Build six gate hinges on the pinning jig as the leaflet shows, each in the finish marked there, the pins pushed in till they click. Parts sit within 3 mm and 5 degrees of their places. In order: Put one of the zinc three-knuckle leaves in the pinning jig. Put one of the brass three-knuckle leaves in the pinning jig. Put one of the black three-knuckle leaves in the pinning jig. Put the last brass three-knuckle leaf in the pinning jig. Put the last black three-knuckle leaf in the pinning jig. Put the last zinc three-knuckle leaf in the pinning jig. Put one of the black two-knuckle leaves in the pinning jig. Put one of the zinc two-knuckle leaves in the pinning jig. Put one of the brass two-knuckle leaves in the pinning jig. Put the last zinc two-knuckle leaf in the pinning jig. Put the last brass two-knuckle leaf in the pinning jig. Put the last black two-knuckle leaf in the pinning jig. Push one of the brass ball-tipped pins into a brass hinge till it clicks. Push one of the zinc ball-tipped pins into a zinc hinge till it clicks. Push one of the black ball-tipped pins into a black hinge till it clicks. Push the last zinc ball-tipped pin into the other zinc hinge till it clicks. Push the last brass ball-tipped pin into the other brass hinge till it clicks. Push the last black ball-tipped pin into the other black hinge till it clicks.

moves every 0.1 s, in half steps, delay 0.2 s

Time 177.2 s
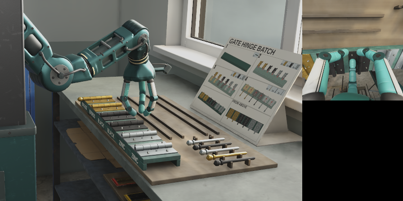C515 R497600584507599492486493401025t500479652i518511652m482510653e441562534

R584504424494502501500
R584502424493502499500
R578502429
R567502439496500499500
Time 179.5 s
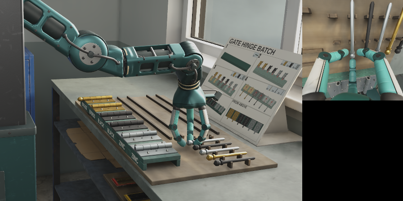C515 R530611554506598483487484402025t500479652i518511652m482510653e462546524

hold
Rt500504500i496498500m505497500
hold
Rt500504500i496497500m505497499
Rt500504500i495497500m506497499
Rt500504500
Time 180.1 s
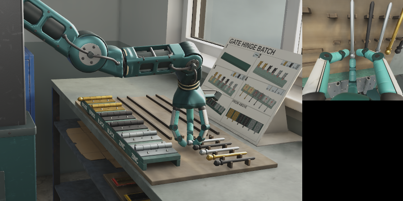C515 R530611554506598484487484402018t500482652i515509653m486508653e462546524

Rt500500501i495497500m501500500
Rt500511494i485492491m515492491
Rt500522487i473484479m528484479
Rt500523486i473484478m528484478
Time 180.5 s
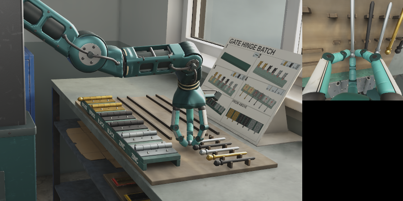C515 R530611554507598484487484402013t500484653i512507654m488507653e462546524

Rt500521487
Ri474485480
Rm526485480
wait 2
R500486500
R500472500
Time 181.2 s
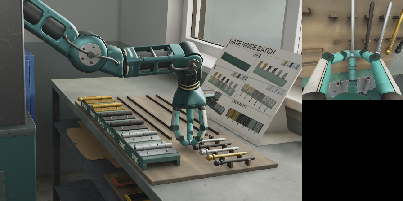C515 R530611554506598484487484402009t500486651i511506652m489506652e462546524

R496454499
R490444497
R475452493503500500500
R456468488t500524486i471483476m529483476
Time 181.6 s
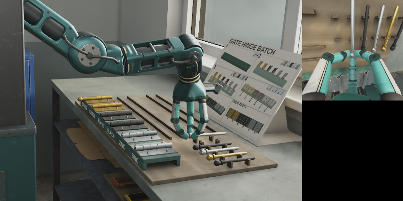C515 R530604554507598484487485402009t500486651i511506652m489506652e462547524

R428488481504500501500t500526483i468481472m532481472
R408496477506500502500t500529480i465480467m535479467
R395502472507500503500m535479468
R389500469507500503500m535479468
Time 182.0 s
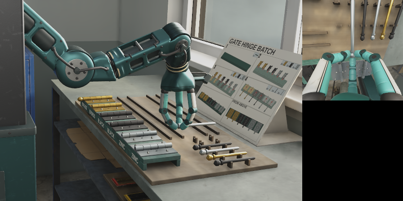C515 R517599550507599487488488401009t500486651i511506652m490506651e451559520

R386500470507500503500
R383502470506500502500
R383502470506500502500
R383502470507500503500
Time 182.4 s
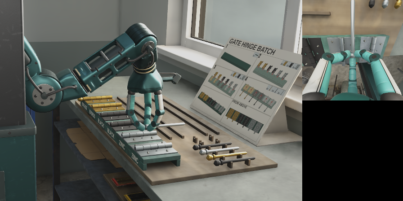C515 R497598545506600492488493401009t500486651i511506652m490506651e438569515

R385502471507500503500
R387502471507500503500
R400502474507500503500
R417504479
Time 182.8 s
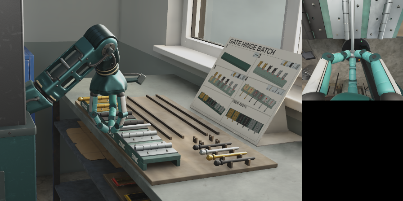C515 R473599539506600497488498401009t500486651i511506652m490506651e418577508

R439516484503500503500
R459528490503500503500
R480534496
R493532499
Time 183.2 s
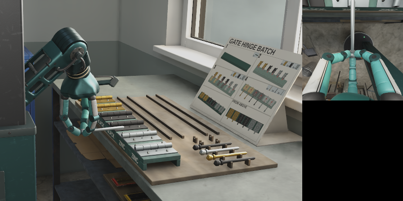C515 R457601535504600501488502401009t500486651i511506652m490506651e399580502

R498520499
hold
Rt500526483i467481471m532480472
Rt500521488i473484479m526484480
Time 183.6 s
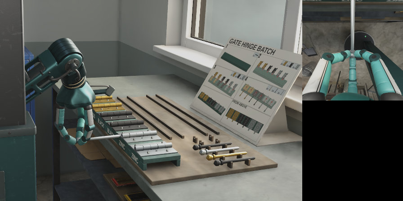C515 R456606534504600502488502401009t500486651i511506652m490506651e396580501

Rt500520488i474485479m525484480
Rm525484480
Rm525484480
Rm525484480
R502500501m525484481
R503500503500498500500m525484481
R505500504m525484481
R509500505500498500500m525484481
R513500506m525484481
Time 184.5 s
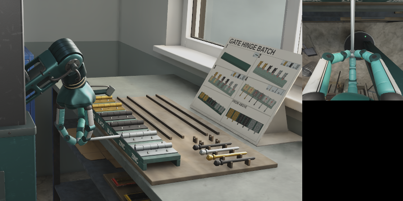C515 R456606535504600502488502401009t500486651i511506652m490506652e396580501

R515498507m525484481
R513498506m525484481
R510500503m525484481
R504500501m525484481
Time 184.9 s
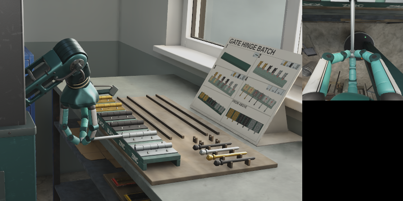C515 R458606536503600502489502401009t500486651i511506652m490506652e399580502

Rm525484481
Rm525484481
R500500500m525484481
R509500505m525484481
R519500508m525484481
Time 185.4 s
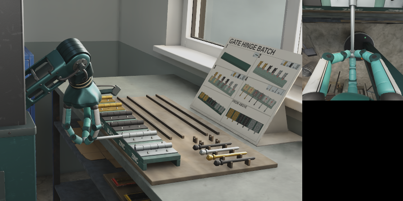C515 R460606536503600502489502401009t500486651i511506652m490506652e400580502

R536498516m525484481
R548498520m525483481
R555498524m525483481
R557500525m525483481
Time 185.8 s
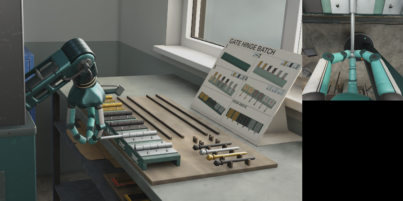C515 R465606538503600502489502401009t500486651i511506652m490506652e406580504

R557498525t500523486i471483476m528481477
R561498526t500526483i468482472m533481471
R557498525t500528481i465480468m536479467
R549498522
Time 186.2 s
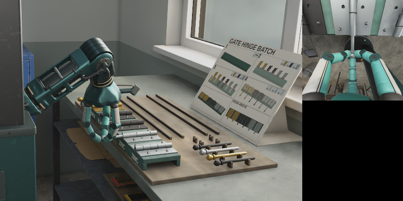C515 R473606542502600501489501401009t500486651i511506652m489506652e414579507

R539498519t500528481
R530498514
R521498509
R518498509
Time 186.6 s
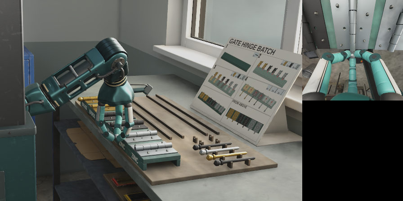C515 R480606545502600501489501401009t500487651i511506652m489506652e421577509

R512498507
R505498504
R499498502
R497498500
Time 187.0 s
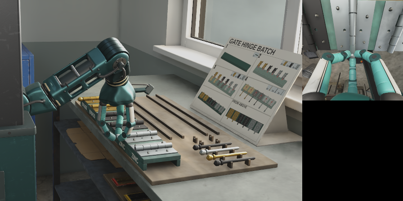C515 R481606545502600501489501401009t500487651i511506652m489506652e421577509

R497498500
hold
hold
R498500499
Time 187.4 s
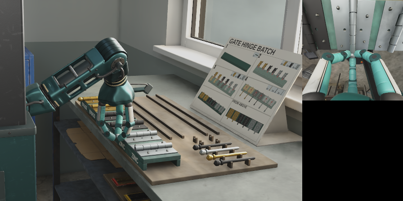C515 R480606545503600501489502401009t500486651i511506652m490506651e420577509

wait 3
R502500501t500515492i480488487m520489487
R504500501t500501500i499500500m501500500
Rt500499500i501500500m499500500
R503500503t500499500i501501500m499500500
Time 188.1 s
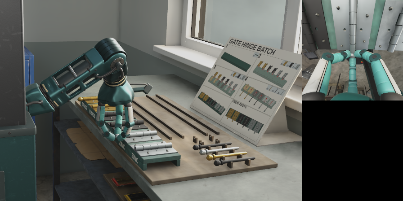C515 R480606545503600502489502401009t500486651i511506652m489506652e420577509

Rt500499499i501501499m499500499
R502498501t500498499i502501499m499501499
R498488499t500496499i503502499m497501499
R496474499i504502500
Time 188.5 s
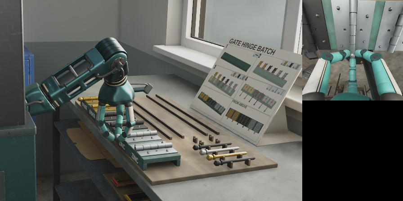C515 R480606545503600501489502401014t500484651i513508652m487508652e420577509

R497464497t500499500i504502500m497502500
R503460497t500500501i502501501m497502501
R521472499497500500500t500499502i502501501
R543488501494500501500
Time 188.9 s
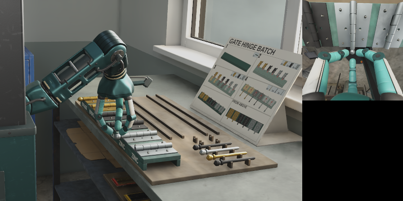C515 R480600545504600502489502401022t500480651i517510651m484509651e421577509

R570502502493500499500
R594506501491500498500
R611508502490500497500
R616508503490502497500
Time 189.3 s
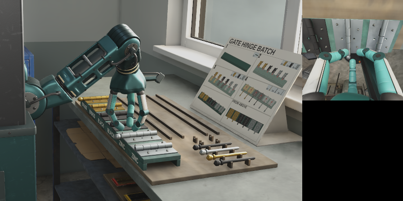C515 R493598545504600497489497401025t500479653i518510652m482510652e433572512

R618506503490502497500
R617506502490500497500
R611506502491500495500
R598506502491500495500
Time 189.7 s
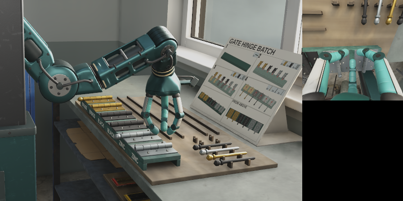C515 R517600545505599489488490401025t500479653i518510652m482510652e451560517

R573504502494500495500
R546502501495500496500
R521500499
R507498501
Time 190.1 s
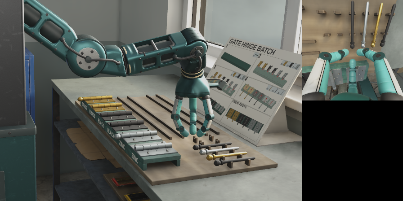C515 R533601546506599484488485402025t500479653i518510652m482510652e464546520

hold
hold
hold
hold
hold
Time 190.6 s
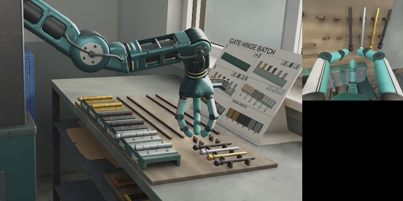C515 R534601546507598484488485402025t500479653i518510652m482510652e464545520

R500510500
R501522498
R500536497
R501542498
R500538500
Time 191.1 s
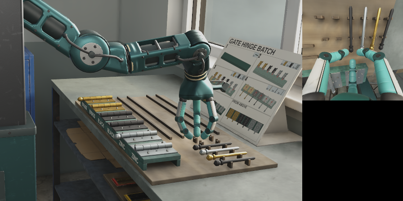C515 R534603546507598484488485402025t500479653i518510652m482510652e464545520

R500526500501502498500
R500514500
hold
hold
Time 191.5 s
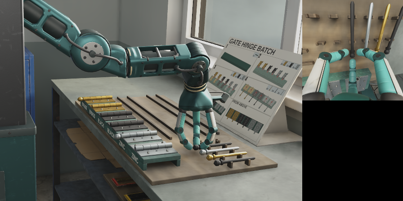C515 R534611545507598484487485402025t500479653i518510652m482510652e464546520

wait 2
Rt500505500i496498500m504498500
hold
Rt500505500i496498500m504498500
Rt500505500i496498500m504498500
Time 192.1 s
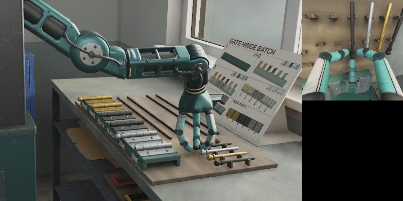C515 R534611545507598484487485402021t500482653i517510652m484509652e464546520

Rt500501500i496498500m499500500
Rt500506497i493496496m507496496
Rt500518489i478488485m522487485
Rt500524485i473484479m528484479
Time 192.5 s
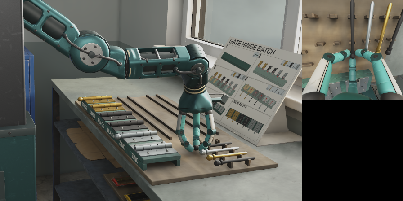C515 R534611545507598484487485402016t500484653i514508653m485509653e464546520

Rt500522487i475485481m525486482
Rm524486483
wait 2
R500488500
R498474499
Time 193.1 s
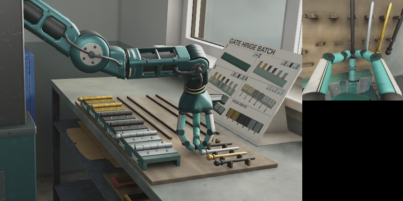C515 R534611545507598484487485402010t500487651i512507651m489507650e464546520

R497456500
R493446502
R481450508502500501500
R464464512t500523487i474484480m525485482
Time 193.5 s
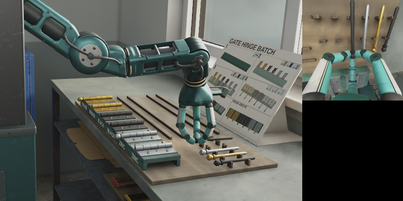C515 R534605545507598484487485402010t500487651i512507651m489507650e464546520

R442482520503500503500t500525484i471483476m528483478
R426492525t500528481i468481472m531481474
R408500531504500501500t500529480i466480470m533481472
R398500534506500502500
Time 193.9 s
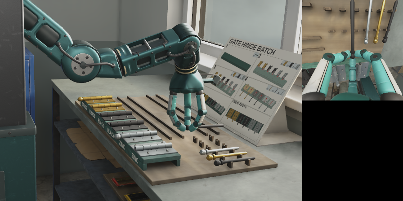C515 R525599548507599486487487402009t500487651i511507651m489506650e459552520

R394500536506498502500
R396498537506500502500
R396500537
R394500536505500504500
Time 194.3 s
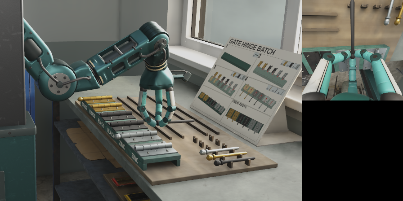C515 R505598555506599490488491401009t500487651i511507651m489506650e445564520

R394500536506500502500
R396500537506500502500
R396498537506500502500
R396498537
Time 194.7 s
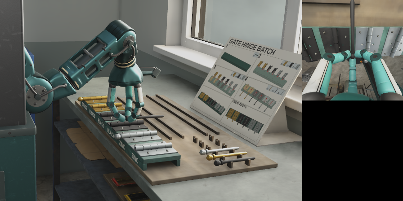C515 R481598564505600494487495401009t500487651i511507651m489506650e427573520

R394500536506500502500
R394500536506500502500
R394500536506498502500
R400500535506498502500
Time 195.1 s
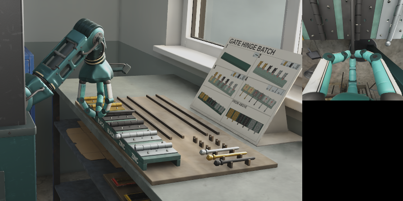C515 R459598571505600498488498401009t500487651i511507651m489506650e414577518

R412500529i467480470m532481473
R429502525503500503500
R449516518503500503500
R467530512
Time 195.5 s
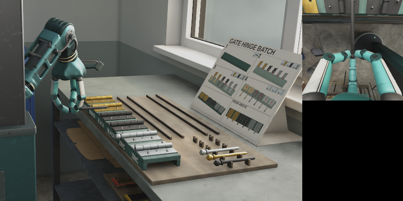C515 R442598577504600500488501401009t500487651i511507651m489506650e408579515

R483534505
R493528502
R500516500
R500506500t500525484i472482477m526484480
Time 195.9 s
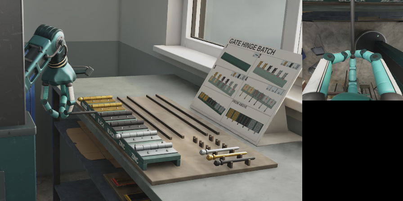C515 R436604579503600501488502401009t500487651i511507651m489506650e403579512

Rt500521487i476484482m522486485
Ri476484482m522486485
Ri476484481m523486484
Ri476484481m523486484
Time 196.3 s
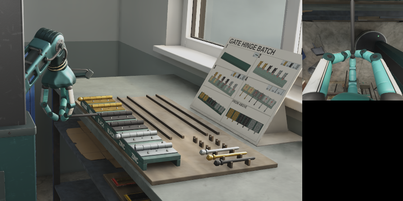C515 R436605579503600501488502401009t500487651i512507651m489507651e403580511

Ri476484481m523486484
Ri476484481m523486484
R502500501i476484481m523486484
R505504504501502498500i476484481m523486484
R508508506i476484481m523486484
R511506506i476484481m522486484
R515502507i476484481m522486484
R515500507i476484481m522486484
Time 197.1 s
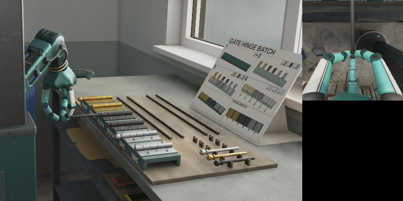C515 R437606580504600502488502401009t500487651i512507651m489507651e403579511

R515500507i476484481m522486484
Ri476484481m522486484
R504498501i476484481m522486484
Ri476484481m522486484
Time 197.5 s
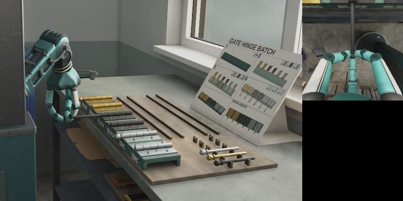C515 R440606581504600502488502401009t500487651i512507651m489507651e405579513

Ri476484481m522486484
R502500501i476484481m522486485
R509500505i476484481m522486485
R519500508i476484481m522486485
R534500515500502500500i476484481m522486485
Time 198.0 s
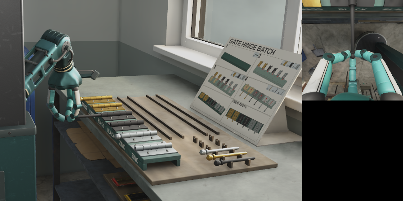C515 R441606582504600502488502401009t500487651i512507651m489507651e405579513

R548498520i476484481m522486485
R555498524i476484481m522485485
R558500524i476484481m522485485
R558498524t500523486i474483480m524484483
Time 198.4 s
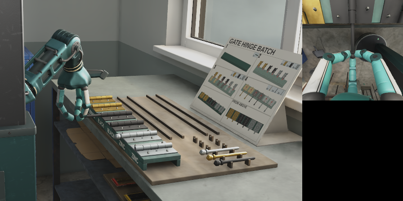C515 R449606585503600501487502401010t500487651i511507651m488507651e410578519

R561496526t500525484i470483476m530483476
R555498524t500528482i468481472m533481472
R549498522t500529480i466481470m534480470
R540498517
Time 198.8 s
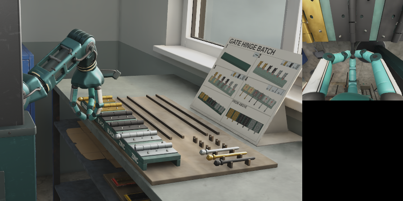C515 R458606589502600501487501401009t500488651i511506651m488507651e416575524

R530496514
R521498509
hold
R509498505
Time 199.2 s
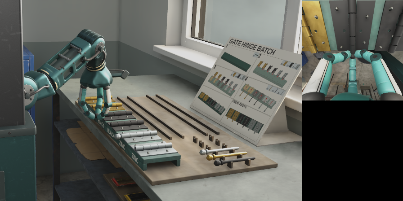C515 R462606591502600501487501401009t500488651i511506651m488507651e419574526

R502498501
R497498500
R496498499
R494498498
